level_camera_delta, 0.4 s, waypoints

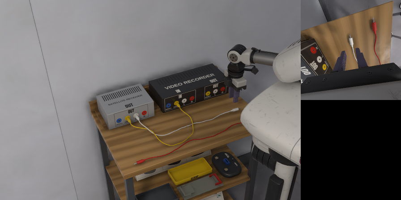R 314 1065 1439, 0 100 1, 36 1 -93, 28. Base. Camera 1143, -3 59 80, 100 5 0

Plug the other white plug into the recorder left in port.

R511510502500502500500 B500500500
